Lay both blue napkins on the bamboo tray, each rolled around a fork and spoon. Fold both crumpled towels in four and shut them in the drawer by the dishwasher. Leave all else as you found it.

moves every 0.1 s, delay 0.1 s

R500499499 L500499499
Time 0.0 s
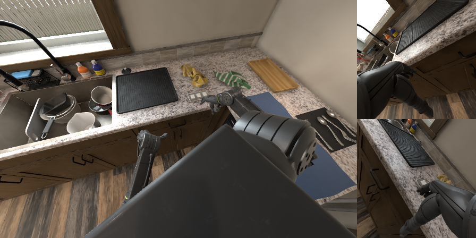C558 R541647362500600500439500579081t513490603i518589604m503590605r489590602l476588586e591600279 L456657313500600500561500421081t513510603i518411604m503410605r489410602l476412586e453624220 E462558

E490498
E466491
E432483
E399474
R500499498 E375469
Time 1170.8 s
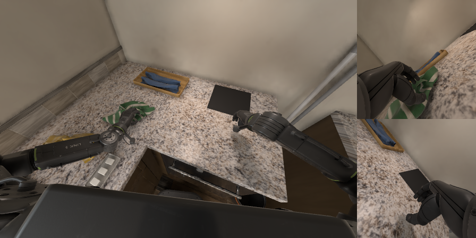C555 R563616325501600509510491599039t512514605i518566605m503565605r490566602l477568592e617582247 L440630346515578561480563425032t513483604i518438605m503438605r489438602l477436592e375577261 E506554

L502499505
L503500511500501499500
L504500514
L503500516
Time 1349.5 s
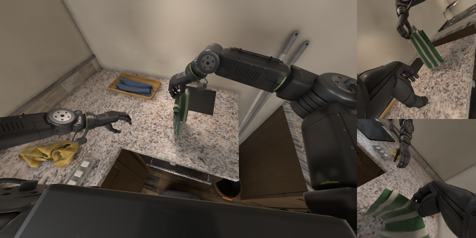C555 R495589343497600506403495524000t515539602i520549605m504547605r490542602l477544592e584550299 L435614320530595510425530440048t513491604i518431605m503430605r489430602l477428592e369541250 E506554

B499499504
B498498511
B496497520
B494497528
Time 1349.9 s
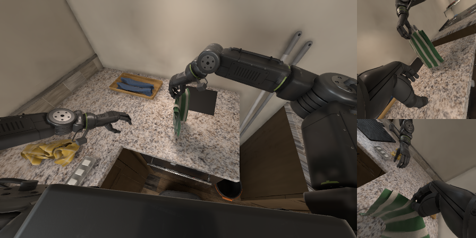C555 R495589343497600506403495524000t515539602i520549605m504547605r490542602l477544592e584550299 L435614320530595510425530440048t513491604i518431605m503430605r489430602l477428592e369541251 E506554

B492496536
B491494543
B489493550
R502499499 B488492557
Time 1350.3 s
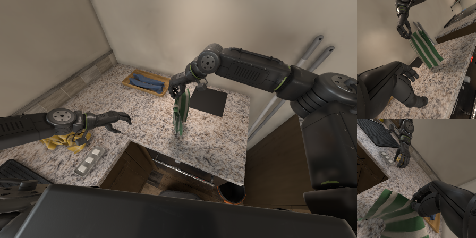C555 R495589343497600506403495524000t515539602i520549605m504547605r490542602l477544592e585550298 L436614320530595510425530440048t513491604i518431605m503430605r489430602l477428592e370541253 E506554

B487491563
B486490569
B484490574
B484489578
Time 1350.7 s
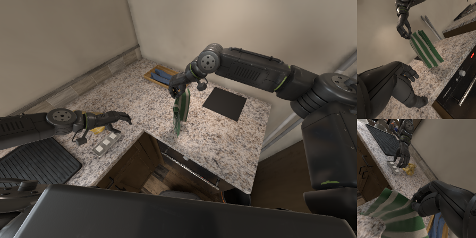C555 R495589343497600506403495524000t515539602i520549605m504547605r490542602l477544592e585550298 L435614320530595510425530440048t513491604i518431605m503430605r489430602l477428592e370541254 E506554

B483488581
B483487584
B482487587
B482487588
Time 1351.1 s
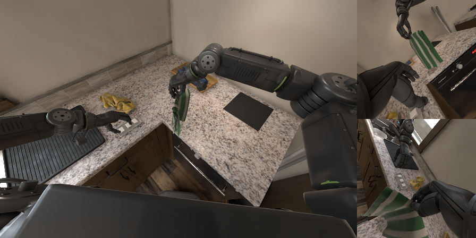C555 R495589343497600506403495524000t515539602i520549605m504547605r490542602l477544592e586550298 L436614320530595510425530440048t513491604i518431605m503430605r489430602l477428592e370541255 E506554

B481487589
B482487589
B482488588
B482488586
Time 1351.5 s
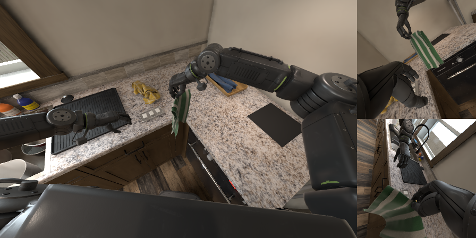C555 R495589343497600506403495524000t515539602i520549605m504547605r490542602l477544592e586550298 L436614320530595510425530440048t513491604i518431605m503430605r489430602l477428592e370541255 E506554

B482488584
B483488581
Ri496480491 B484489577
B485489572
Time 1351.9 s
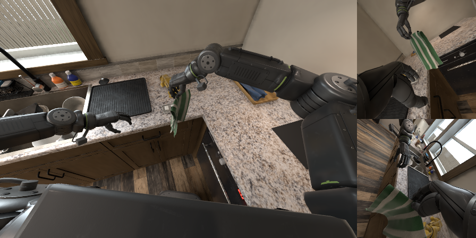C555 R495589344497600506403495524000t515539602i520549605m504547605r490542602l477544592e586550298 L436614320530595510425530440048t513491604i518431605m503430605r489430602l477428592e370541255 E506554

B486490567
B488491562
B489493556
B490494549
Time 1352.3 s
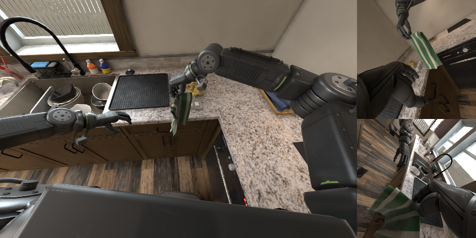C555 R495589344497600506403495524000t514540601i518550606m504547605r490542602l477544592e585550299 L435614320530595510425530440048t513491604i518431605m503430605r489430602l477428592e370541254 E506554

Ri498479490m500491495 B491494541
B493495533
B494496526
Rt503526484 B496498518
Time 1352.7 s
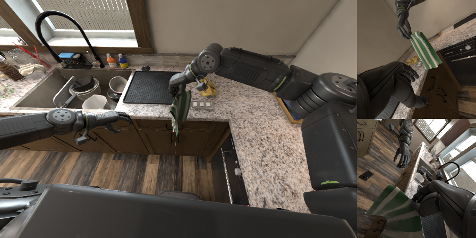C555 R495589344497600506403495524000t515540602i520549606m504547605r490542602l477544592e585550299 L436614320530595510425530440048t513491604i518431605m503430605r489430602l477428592e370541252 E506554

B498499510
hold
hold
hold
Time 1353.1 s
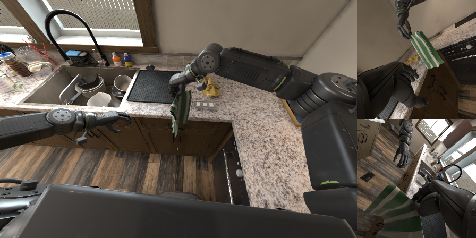C555 R495589344497600506403495524000t515540602i520550606m504547605r490542602l477544592e584550300 L435614320530595510425530440048t513491604i518431605m503430605r489430602l477428592e369541250 E506554

hold
hold
hold
hold
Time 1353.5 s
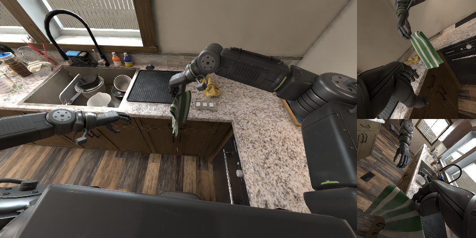C555 R495589343497600506403495524000t515540602i520550606m504547605r490542602l477544592e584550299 L435614320530595510425530440048t513491604i518431605m503430605r489430602l477428592e369541250 E506554

hold
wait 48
L501500498
Re499502500 L501503498e500505501
R501498498e499504501 L501506498e500508501
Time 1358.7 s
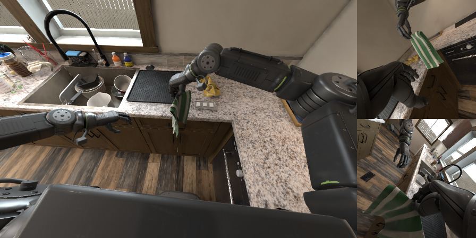C555 R495589343497600506403495524000t515540602i520550606m504547605r490542602l477544592e584550299 L435614320530595510425530440048t513491604i518431605m503430605r489430602l477428592e369541250 E506554

Re499506501 L500510499e500513500
Re498508501 L500514499e500516500
Re498510501 L500518499e500520501
Re498510501 L501520498e500521501
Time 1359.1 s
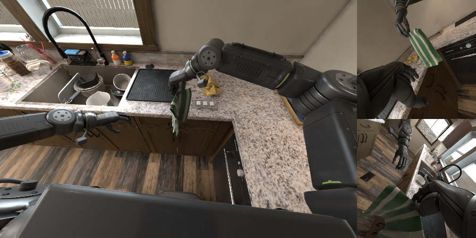C555 R495585343497600506403495524000t515540602i520550606m504547605r490542602l477544592e584548299 L435614320530595510425530440048t513491604i518431605m503430605r489430602l477428592e369541250 E506554

Re498511501 L501522498e500524501
Re497511501 L501525498e500525502
Re497512501 L501526499e500527502
Re497512501 L501525499e500525501
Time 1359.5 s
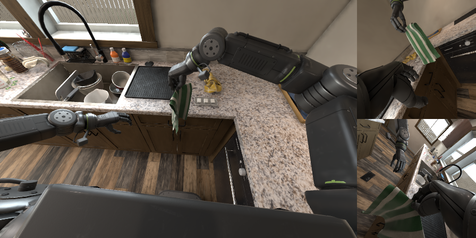C555 R495578343497600506403495524000t515540602i520550606m504547605r490542602l477544592e583545300 L435615320530595510425530440048t513491604i518431605m503430605r489430602l477428592e369541250 E506554

R501499499e496513500 L500524499e500526501
Re496514500 L500524498e500526500
Re496514500 L500524498e500527500
Re496514500 L501523498e500526500
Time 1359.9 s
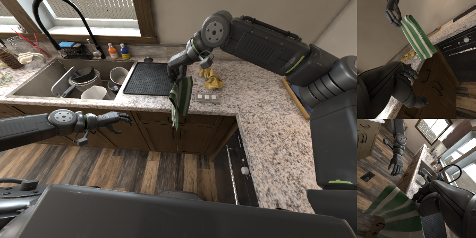C555 R495569343497600506403495524000t515540602i520550606m504547605r490542602l477544592e582540300 L435615320530595510425530440048t513491604i518431605m503430605r489430602l477428592e369541251 E506554

Re495514500 L501520499e500524500
R501500499e496513500 L501518499e500521500
Re496510500 L501514499e500517500
L501510498e500512500
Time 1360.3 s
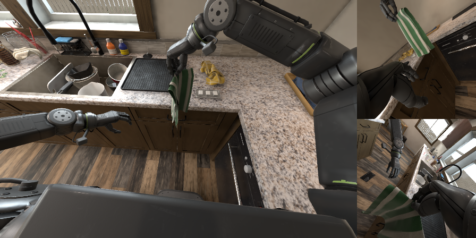C555 R495561344497600506403495524000t515540602i520550606m504547605r490542602l477544592e581536300 L435614320530595510425530440048t513491604i518431605m503430605r489430602l477428592e369541250 E506554

R501500498 L501506498
hold
L500501499
hold
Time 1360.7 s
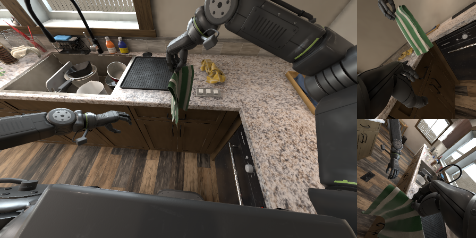C555 R495559343497600506403495524000t515540602i520550606m504547605r490542602l477544592e581536299 L436614320530595510425530440048t513491604i518431605m503430605r489430602l477428592e369541250 E506554

hold
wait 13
L501500499
L504502502502499499500
L508508507504498498500
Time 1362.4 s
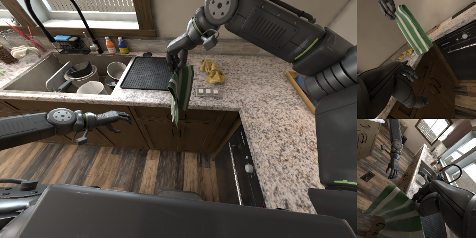C555 R495559343497600506403495524000t515540602i520550606m504547605r490542602l477544592e581536299 L435614320530595510425530440048t513491604i518431605m503430605r489430602l477428592e369542250 E506554

L516516515508496497500
L524525523511494495500
L533531528515491494500
L541536531517488492500
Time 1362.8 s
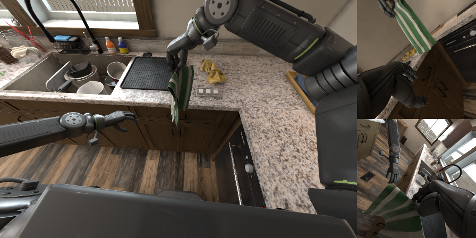C555 R495559344497600506403495524000t515540602i520550606m504547605r490542602l477544592e581536300 L441620326533592520430538440048t513491604i518431605m503430605r489430602l477428592e369550253 E506554

L549537531518485492500
L555538529518482491500
L559535524517479492500e541590510
L560531517515477492500
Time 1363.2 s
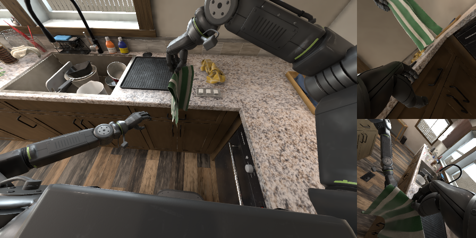C555 R495559343497600506403495524000t515540602i520550606m504547605r490542602l477544592e581536299 L457632338536583543445556439048t513491604i518431605m503430605r489430602l477428592e375575259 E506554

L558526510512477493500
L554520504510477493500
L548515499507479495500
L539509497505482496500
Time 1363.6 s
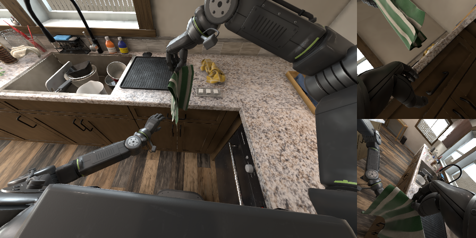C555 R495559343497600506403495524000t515540602i520550606m504547605r490542602l477544592e580535299 L475640342529573562466569435048t513491604i518431605m503430605r489430602l477428592e391602260 E506554

L529506496503487497500
L518503496501492498500
L509501497
L503500498500498500500
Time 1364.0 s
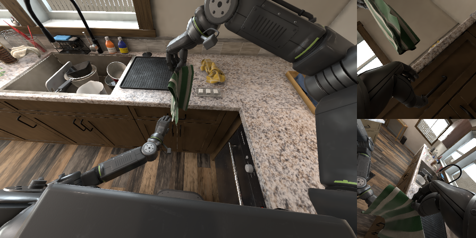C555 R495559343497600506403495524000t515540602i520550606m504547605r490542602l477544592e580535299 L483643342522570568478572434048t513491604i518431605m503430605r489430602l477428592e404613258 E506554

hold
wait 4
L500499500
hold
hold
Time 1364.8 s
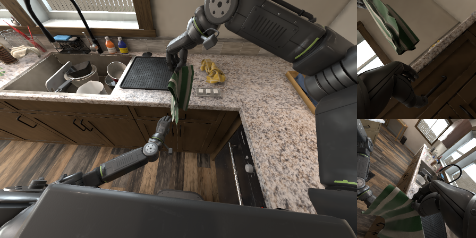C555 R495559343497600506403495524000t515540602i520550606m504547605r490542602l477544592e580535299 L484643342521570568479571433048t513491604i518431605m503430605r489430602l477428592e406614258 E506554

L500499499
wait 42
L503502503t500499500i500501500m500501500r500501500l500501500
L507506508t500497500i500503500m500503500r500503500l500502500
L512511515500499500500t500495500i500502500m500501500r500504500l500504500
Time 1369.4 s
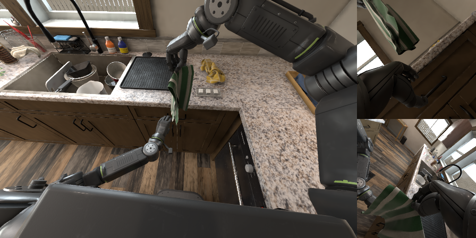C555 R495559343497600506403495524000t515540602i520550606m504547605r490542602l477544592e580535299 L484643342521570568479571433047t513490604i518431605m503431605r489430602l477429592e406614258 E506554

L515514520501498500500t501485498i499507499m500504499r500506500l500506500
L517517523t500496500i500504500m500504500r500504500l500503500
L518517524500497500500t500497500i500505500m500505500r500505500l500504500
L517516523t499501501i500503501m500504501r500504500l500504500
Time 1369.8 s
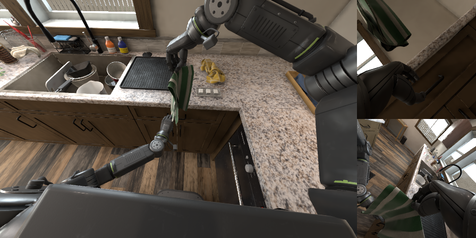C555 R495559343497600506403495524000t515540602i520550606m504547605r490542602l477544592e580535299 L489648349520569569480572434033t513481604i518437605m503435605r489436602l477434592e413617262 E506554

L515513520500498500500t499498500i500504500m500505500r500504500
L511511515t500496500i500502500m500501500l500503500
L508508511500499500500t501484496i500508498m500505498
L505505506t500498500i500501500m500501500
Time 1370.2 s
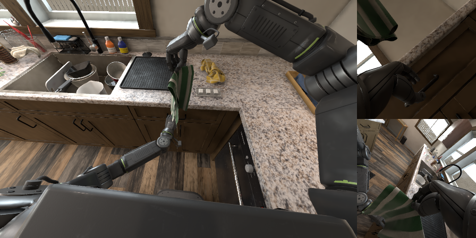C555 R495559343497600506403495524000t515540602i520550606m504547605r490542602l477544592e580535299 L493653356519569570482572433027t513480604i518440605m503439605r489440602l477438592e422619266 E506554

Lt501490497i500507499m500505499
Lt499508502i500497501m500500501
hold
hold
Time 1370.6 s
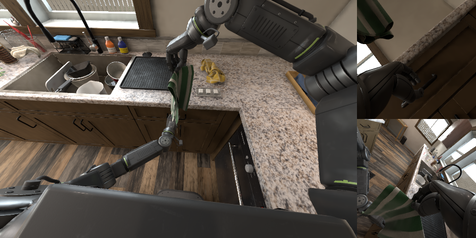C555 R495559343497600506403495524000t515540602i520550606m504547605r490542602l477544592e580535299 L494654357518570569482572433018t513474603i518444605m503443605r489441602l477439592e424619267 E506554

hold
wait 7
L500500501
L501502502
L501503504
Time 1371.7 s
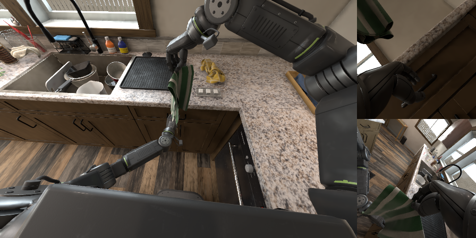C555 R495559343497600506403495524000t515540602i520550606m504547605r490542602l477544592e580535299 L494654358518570569482572433026t512480604i518441605m503442605r489441602l477439592e424619267 E506554

L502504504
L501504504
L501505504500499500500
L501504504
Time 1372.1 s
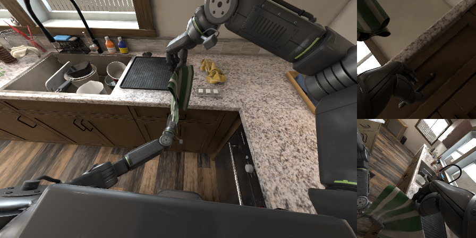C555 R495559343497600506403495524000t515540602i520550606m504547605r490542602l477544592e580535299 L495656359518570569482572433026t512480604i518441605m503442605r489441602l477439592e426619268 E506554

L501504505
L501504505
L501504505
L501504504
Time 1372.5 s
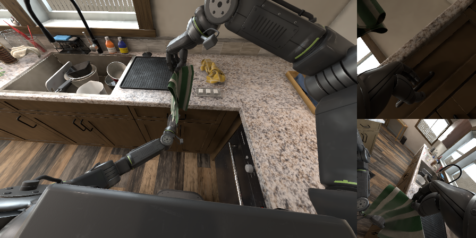C555 R495559343497600506403495524000t515540602i520550606m504547605r490542602l477544592e580535299 L495657361518570569483572433026t512480604i518441605m503442605r489441602l477439592e428619269 E506554

L501504503
L501503502
hold
L501500500
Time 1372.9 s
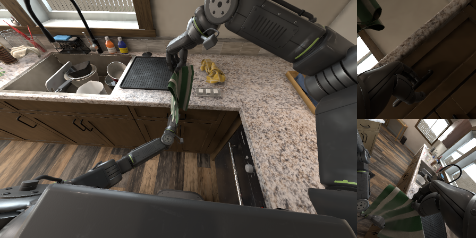C555 R495559343497600506403495524000t515540602i520550606m504547605r490542602l477544592e580535299 L495659362518570570483572433026t512480604i518441605m503442605r489441602l477439592e429619270 E506554

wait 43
Lt501499500m500501500r500501500
Li500501500l500501500
Li500501500
Lt500499500i500501500r500504500l500504500
Lt501489498i500505499m500503499
Lt500497500i500502500m500503500
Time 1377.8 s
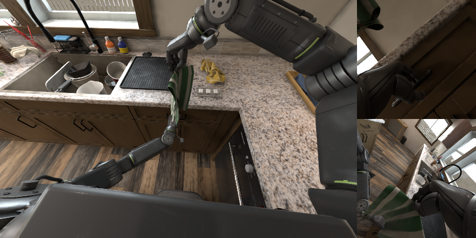C555 R495559343497600506403495524000t515540602i520550606m504547605r490542602l477544592e580535299 L496659363518570569483572433024t513479604i518442605m503443605r489442602l477440592e430619270 E506554

Lt500492498i500504499m500503499
Lt501482493i500510497m500506498
Lt500498500i500501500m500501500r500502500l500503500
Lt501493498i500503499m500502500r500503500
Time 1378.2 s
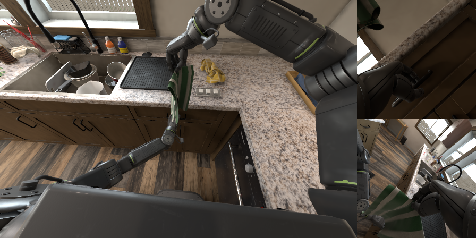C555 R495559343497600506403495524000t515540602i520550606m504547605r490542602l477544592e580535299 L496659363518570569483572433009t513468602i518448604m503447604r489445602l477443592e430619270 E506554

Lt502485493i499508497m500504499r500504500l500505500
Lt503475486i499515494m500508497r500501500l500501500
L500499500t503479489i499511496r500503500l500503500
Lt502483492m500503499r500504500l501503500
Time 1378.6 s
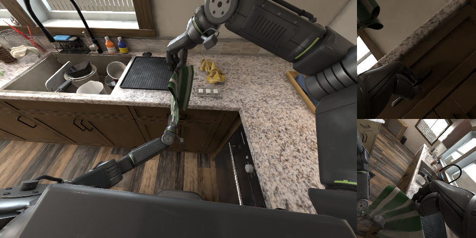C555 R495559343497600506403495524000t515540602i520550606m504547605r490542602l477544592e580535299 L496659362518570569483572432000t514463601i517452603m503452603r489449602l476447592e430619270 E506554

Lt501488495i500507498m500500501l501504500
L500496498t500493498i501503500m500498502
Lt501485492i501507497m500500501
Li500507497m500501500
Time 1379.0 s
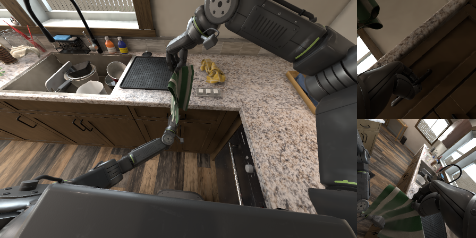C555 R495559343497600506403495524000t515540602i520550606m504547605r490542602l477544592e580535299 L496659363518570570483572433000t514463602i517453603m503454603r489452602l477451592e430619270 E506554

Lt501484493i500508497m500503499r500503500l500503500
Lt503477487i499513495m500505498
Lt503476486i499514494
Lt503474485i499515494m501504499
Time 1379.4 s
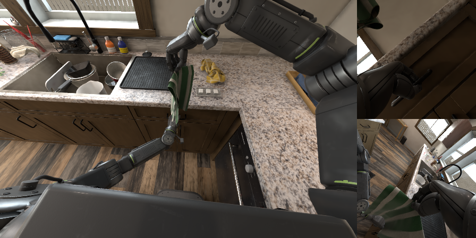C555 R495559343497600506403495524000t515540602i520550606m504547605r490542602l477544592e580535299 L496659362518570569483572432000t514462602i517454604m503456602r489454602l477453592e430619270 E506554

Li500515493r500501500l500501500
hold
Lt503474484i501515493m500504498r500502500l500502500
hold
